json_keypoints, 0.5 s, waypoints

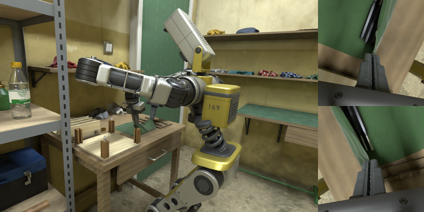R 355 -57 869, 0 26 -97, 99 -16 -4, 2. L 333 107 874, 0 -26 -96, -98 -17 5, 1. Base. Camera -298 791 1182, 57 -79 -22, -80 -59 6
{"right": {"points": [355.3, -87.4, 985.0, 344.6, -54.8, 869.5, 365.8, -58.3, 868.5]}, "left": {"points": [333.4, 138.2, 990.1, 322.8, 104.8, 874.8, 343.8, 108.4, 873.8]}, "base": [0.0, 0.0, 0.000]}

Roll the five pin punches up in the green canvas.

{"right": {"points": [360.1, -86.6, 983.9, 347.0, -54.7, 868.5, 366.9, -58.0, 867.1]}, "left": {"points": [338.3, 135.9, 989.5, 325.4, 104.5, 873.9, 345.0, 108.1, 872.5]}}
